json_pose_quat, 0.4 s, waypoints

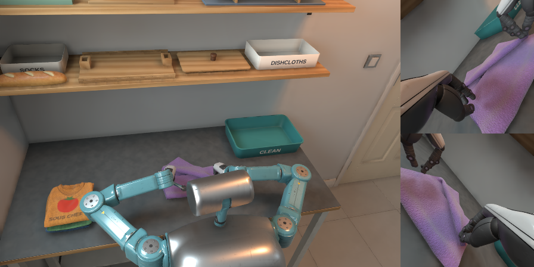R 548 -113 846, 20 0 -98, 95 24 19, 0, tips 13 42 124, 21 45 124, 4 53 127. L 561 114 852, 19 0 -98, -94 29 -18, 7, tips 12 -36 122, 25 -56 127, 2 -59 126. Base. Camera -370 258 1950, 74 -21 -64, -22 -97 7
{"right": {"position": [0.548, -0.113, 0.846], "rotation": [0.079, 0.613, 0.784, 0.062], "gripper": 0.000, "thumb": [0.013, 0.042, 0.124], "index": [0.021, 0.045, 0.124], "middle": [0.004, 0.053, 0.127]}, "left": {"position": [0.561, 0.114, 0.852], "rotation": [0.074, -0.592, 0.800, -0.057], "gripper": 0.007, "thumb": [0.012, -0.036, 0.122], "index": [0.025, -0.056, 0.127], "middle": [0.002, -0.059, 0.126]}, "base": [0.000, 0.000, 0.000]}

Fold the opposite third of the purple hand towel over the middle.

{"right": {"position": [0.548, -0.114, 0.847], "thumb": [0.020, 0.077, 0.105], "index": [0.018, 0.025, 0.113], "middle": [0.006, 0.037, 0.118]}, "left": {"position": [0.600, 0.102, 0.867], "rotation": [0.052, -0.527, 0.847, -0.051], "gripper": 0.029, "thumb": [0.013, -0.025, 0.124], "index": [0.022, -0.069, 0.126], "middle": [0.003, -0.069, 0.127]}}
